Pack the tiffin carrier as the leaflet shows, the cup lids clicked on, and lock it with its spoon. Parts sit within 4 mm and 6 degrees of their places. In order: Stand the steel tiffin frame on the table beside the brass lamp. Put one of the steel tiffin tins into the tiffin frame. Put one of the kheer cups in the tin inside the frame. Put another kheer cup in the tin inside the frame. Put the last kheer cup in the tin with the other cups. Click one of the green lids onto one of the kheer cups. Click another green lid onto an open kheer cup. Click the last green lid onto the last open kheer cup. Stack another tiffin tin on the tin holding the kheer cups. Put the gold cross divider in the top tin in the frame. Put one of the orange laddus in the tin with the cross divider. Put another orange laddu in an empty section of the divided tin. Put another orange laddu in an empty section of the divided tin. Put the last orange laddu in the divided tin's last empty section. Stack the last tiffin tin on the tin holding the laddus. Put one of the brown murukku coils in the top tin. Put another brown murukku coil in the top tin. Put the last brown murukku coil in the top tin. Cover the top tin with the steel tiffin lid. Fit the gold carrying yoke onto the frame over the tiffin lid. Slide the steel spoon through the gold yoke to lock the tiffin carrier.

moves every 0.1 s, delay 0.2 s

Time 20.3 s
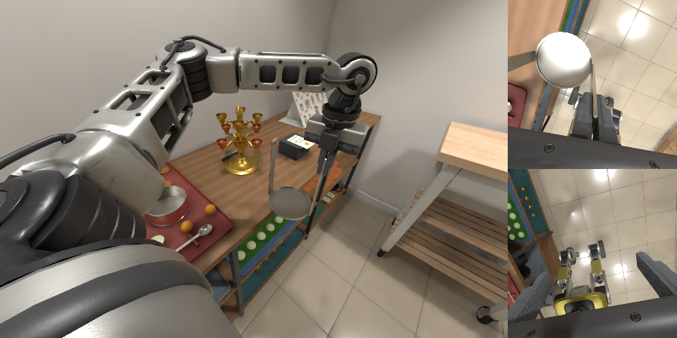C537 R589516262500600500571500429110e593476192 L545570342500600500581500442004e473516347 E545538

B482500501
B490500500
hold
hold
hold
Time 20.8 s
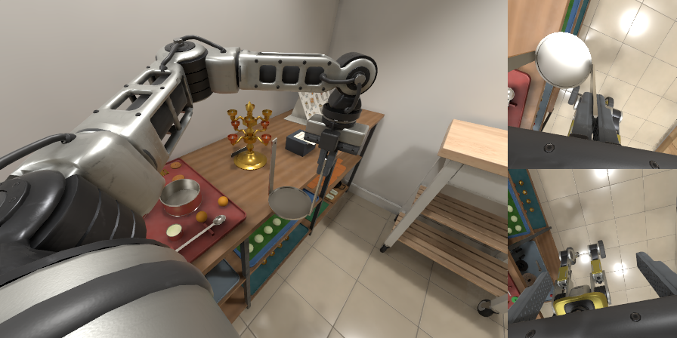C537 R589516262500600500571500429110e593476192 L545570342500600500581500442004e473516347 E545538

hold
hold
hold
hold
L489503509
L477507520
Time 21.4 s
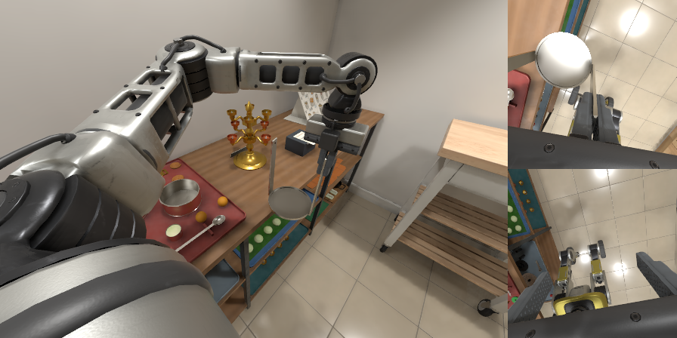C537 R589516263500600500571500429110e593476192 L545570342500600499581500442004e473516347 E545538

L467511529
L463513533501499501500
L461514535
L463515533
L470518526
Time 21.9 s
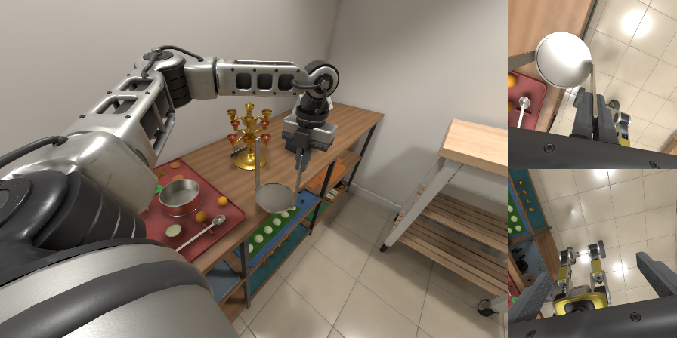C537 R589516263500600500571500429110e593476192 L530576356500600500581500442004e456521348 E545538

L480520517
L490518508
L497513502
L500506500
hold
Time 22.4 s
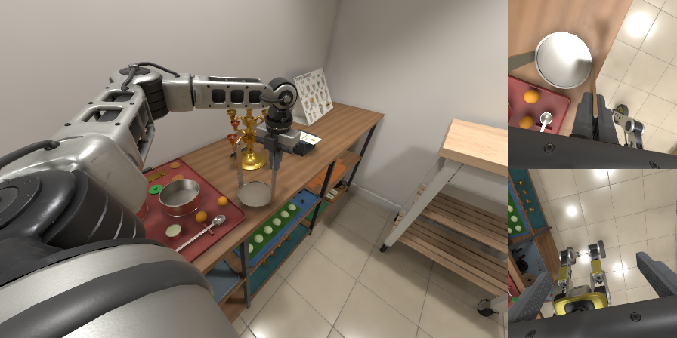C537 R589516263500600500571500429110e593476192 L518587366500600500582500442004e449526347 E545538

hold
L500500500500500500520
hold
hold
hold
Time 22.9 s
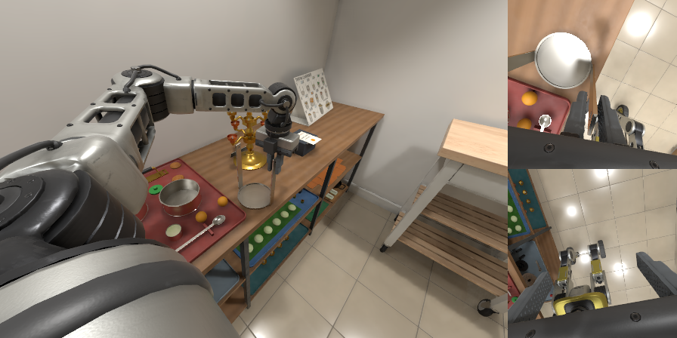C537 R589516263500600500571500429110e593476192 L518588366500600500582500442024e449526347 E545538

L500498500
L500487500e499492499
L499475500
L497469499
L492469499
L481480499500503500500
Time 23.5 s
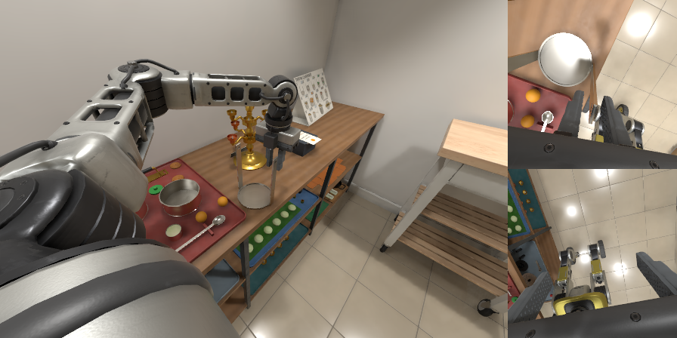C537 R589516263500600500571500429110e593476192 L518580366500600500582500442024e448522347 E545538

L470493500500508500500
L460509504500520500500
L454521507500531500500
L451528510500538500500
L450529511500542500500
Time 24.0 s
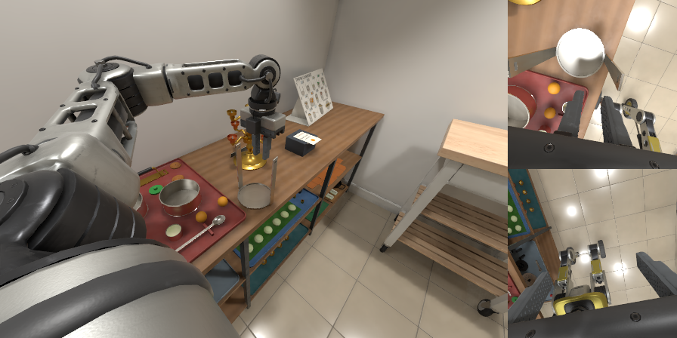C537 R589516263500600500571500429110e593476192 L503576367500600500567500426024e433526341 E545538

L450529510500543500500
L451530510500543501500
L451530511501543501500
L451530511500542500500
L452529510500541500500
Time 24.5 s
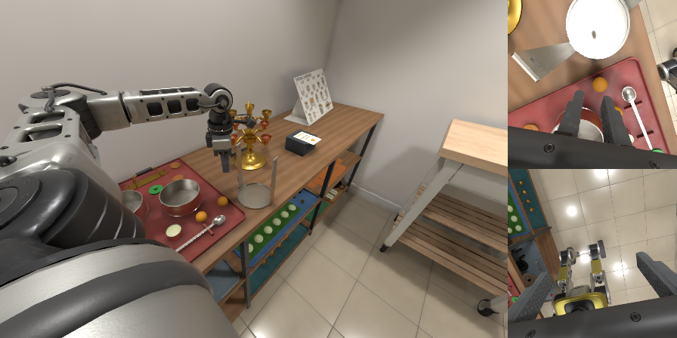C537 R589516263500600500571500429110e593476192 L475593373500600500494500400024e415532330 E545538

L456526509500538500500e487505485
L466520508500530500500e491506488
L478513506501521500500
L489507503501511501500
hold
